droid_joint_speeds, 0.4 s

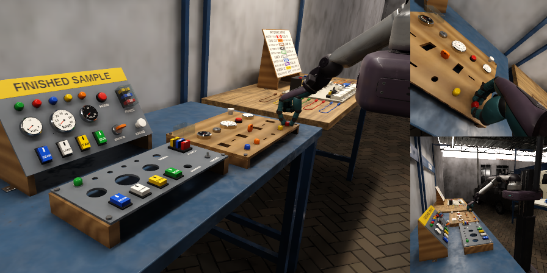R joints 91 85 52 85 -56 18 -32, 439 -392 17, 0 0 -100, 100 0 0, 11, tips 15 32 125, 24 59 126, 6 58 126, -10 40 66, -21 39 59. Torso joints 866. Base. Camera 58 682 335, 53 -78 -33, -82 -57 4

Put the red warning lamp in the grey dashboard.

[0.00, -0.02, 0.01, 0.01, 0.01, 0.01, 0.01, 1.00, 0.000, 0.009, -0.002, -0.001, -0.005, -0.001, 0.000, -0.005, -0.002, 0.000, 0.000, -0.012, 0.003, 0.001, -0.012, 0.000, 0.000, 0.000, 0.000]
